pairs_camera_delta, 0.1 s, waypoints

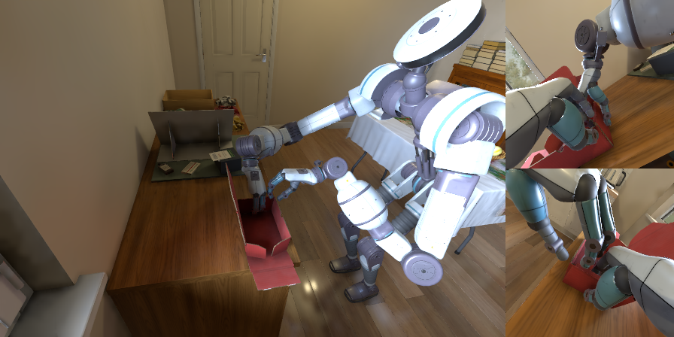R 17 153 1012, -4 82 58, 17 57 -80, 6, tips 22 53 151, 30 78 152, 6 80 153. L 95 106 981, -57 74 35, 80 41 45, 28, tips 21 -34 153, 30 -82 155, 6 -82 154. Base. Camera 726, 4 -83 -56

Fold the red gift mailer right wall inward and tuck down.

R: position x=+0 y=+1 z=+1 rotation rx=+0.0 ry=+0.1 rz=-0.2 grip=-6 thumb thumb_x=+3 thumb_y=+20 thumb_z=-9 index index_x=+0 index_y=-13 index_z=-4 middle middle_x=+1 middle_y=-6 middle_z=-3 | L: position x=+1 y=+0 z=+0 rotation rx=-0.3 ry=+0.7 rz=+0.2 thumb thumb_x=+0 thumb_y=+0 thumb_z=+0 index index_x=+0 index_y=+0 index_z=+0 middle middle_x=+0 middle_y=+0 middle_z=+0 | base forward=+0 left=+0 turn_left=+0.0
